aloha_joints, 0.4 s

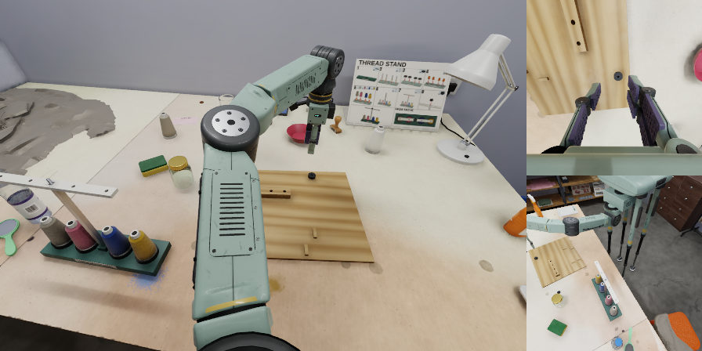R joints -5 105 94 55 75 96 -122, 830 -258 917, 0 1 -100, 95 -31 0, 44. Torso joints 610. Base. Camera 238 -13 1346, 73 -11 -67, -15 -99 0
[-0.082, 1.835, 1.645, 0.958, 1.314, 1.670, -2.129, 0.36, 0.610, 0.000, 0.000, 0.000]

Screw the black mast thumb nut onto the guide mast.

[-0.046, 1.726, 1.701, 0.961, 1.371, 1.550, -2.155, 0.36, 0.610, 0.000, 0.000, 0.000]
